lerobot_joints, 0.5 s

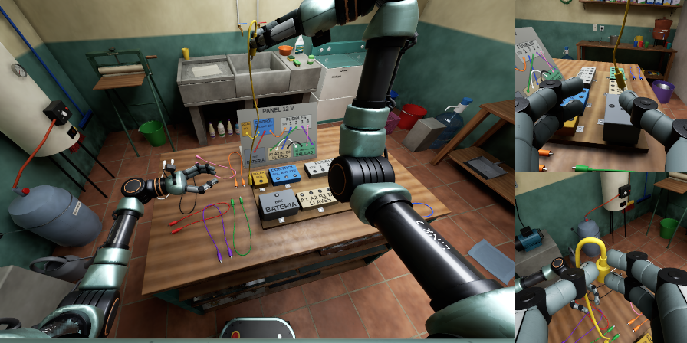R joints 69 -5 91 60 -107 74, 584 -1 639, 28 87 -40, 94 -33 -6, 4, tips 0 -11 145, 12 11 146, -12 10 146. L joints 13 22 83 107 -75 8, 556 159 250, 31 -95 -3, -95 -31 0, 32, tips 0 25 146, 12 -23 147, -12 -24 147. Torso joints 836. Base. Head 0 48. Camera 134 1 746, 67 0 -74, 0 -100 0
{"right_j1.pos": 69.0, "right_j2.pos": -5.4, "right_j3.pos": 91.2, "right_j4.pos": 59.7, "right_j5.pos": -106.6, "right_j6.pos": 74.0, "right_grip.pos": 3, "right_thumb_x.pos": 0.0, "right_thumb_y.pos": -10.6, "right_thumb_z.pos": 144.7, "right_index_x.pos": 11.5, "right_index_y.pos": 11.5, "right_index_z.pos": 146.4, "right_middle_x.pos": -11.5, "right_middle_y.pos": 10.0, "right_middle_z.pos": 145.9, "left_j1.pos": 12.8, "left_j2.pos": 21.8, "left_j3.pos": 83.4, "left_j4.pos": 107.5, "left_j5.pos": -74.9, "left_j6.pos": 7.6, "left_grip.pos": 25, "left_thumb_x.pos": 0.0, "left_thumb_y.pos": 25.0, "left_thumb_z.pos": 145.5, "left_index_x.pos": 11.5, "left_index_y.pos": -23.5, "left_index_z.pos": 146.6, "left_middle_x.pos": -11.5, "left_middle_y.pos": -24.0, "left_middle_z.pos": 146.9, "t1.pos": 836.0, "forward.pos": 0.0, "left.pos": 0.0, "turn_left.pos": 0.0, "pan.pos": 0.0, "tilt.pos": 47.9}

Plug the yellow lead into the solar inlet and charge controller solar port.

{"right_j1.pos": 69.0, "right_j2.pos": -5.3, "right_j3.pos": 91.1, "right_j4.pos": 59.8, "right_j5.pos": -106.5, "right_j6.pos": 74.0, "right_grip.pos": 0, "right_thumb_x.pos": 0.0, "right_thumb_y.pos": -1.0, "right_thumb_z.pos": 140.3, "right_index_x.pos": 11.5, "right_index_y.pos": 3.1, "right_index_z.pos": 143.1, "right_middle_x.pos": -11.5, "right_middle_y.pos": 3.5, "right_middle_z.pos": 143.3, "left_j1.pos": 17.1, "left_j2.pos": 15.1, "left_j3.pos": 86.9, "left_j4.pos": 90.3, "left_j5.pos": -82.2, "left_j6.pos": 29.8, "left_grip.pos": 25, "left_thumb_x.pos": 0.0, "left_thumb_y.pos": 24.8, "left_thumb_z.pos": 145.8, "left_index_x.pos": 11.5, "left_index_y.pos": -23.6, "left_index_z.pos": 146.5, "left_middle_x.pos": -11.5, "left_middle_y.pos": -24.6, "left_middle_z.pos": 146.8, "t1.pos": 836.0, "forward.pos": -0.1, "left.pos": -0.3, "turn_left.pos": 0.0, "pan.pos": 0.0, "tilt.pos": 47.9}
